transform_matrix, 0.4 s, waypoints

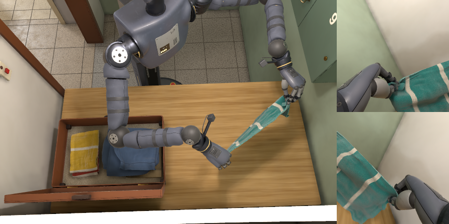R 642 -135 308, 22 22 -95, 94 20 26, 0, tips 15 42 124, 21 53 126, 4 49 126, -13 47 122, -27 49 109. L 644 223 378, 47 -29 -83, -87 4 -50, 0, tips 15 -41 124, 22 -54 127, 7 -51 125, -12 -47 122, -27 -49 109. Base. Camera 662 -431 1402, -28 21 -94, 65 76 -2
right matrix: -0.245 0.944 0.220 0.642 0.956 0.197 0.218 -0.135 0.162 0.264 -0.951 0.308; gripper: 0.000; thumb: 0.015 0.042 0.124; index: 0.021 0.053 0.126; middle: 0.004 0.049 0.126; ring: -0.013 0.047 0.122; little: -0.027 0.049 0.109
left matrix: -0.174 -0.866 0.468 0.644 -0.957 0.036 -0.289 0.223 0.234 -0.498 -0.835 0.378; gripper: 0.000; thumb: 0.015 -0.041 0.124; index: 0.022 -0.054 0.127; middle: 0.007 -0.051 0.125; ring: -0.012 -0.047 0.122; little: -0.027 -0.049 0.109
base: 0.000 0.000 0.000

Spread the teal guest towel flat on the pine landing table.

right matrix: -0.068 0.953 0.295 0.671 0.995 0.044 0.084 -0.124 0.067 0.300 -0.952 0.324; thumb: 0.022 0.085 0.097; index: 0.019 0.027 0.112; middle: 0.006 0.034 0.118
left matrix: -0.073 -0.938 0.338 0.667 -0.975 -0.004 -0.221 0.247 0.209 -0.345 -0.915 0.337; thumb: 0.022 -0.085 0.096; index: 0.018 -0.024 0.111; middle: 0.005 -0.039 0.118; little: -0.028 -0.050 0.109
base: 0.000 0.000 0.001
